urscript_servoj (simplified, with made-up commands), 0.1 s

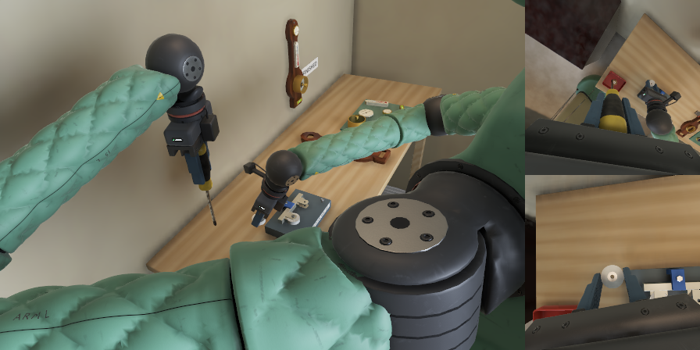R joints 57 26 -83 115 -140 80 55, 642 97 97, 35 22 -91, 53 -85 0, 37. L joints 81 66 -65 139 -80 104 119, 508 272 425, 0 0 -100, 71 -70 0, 29. Torso joints 825. Camera -56 457 848, 69 -38 -61, -55 -83 -10
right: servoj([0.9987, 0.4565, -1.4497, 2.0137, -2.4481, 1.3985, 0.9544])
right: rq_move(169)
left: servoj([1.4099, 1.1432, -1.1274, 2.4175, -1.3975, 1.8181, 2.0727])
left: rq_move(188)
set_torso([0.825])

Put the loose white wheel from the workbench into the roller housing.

right: servoj([0.9829, 0.5558, -1.4431, 2.0809, -2.4560, 1.3884, 0.9754])
right: rq_move(254)
left: rq_move(255)
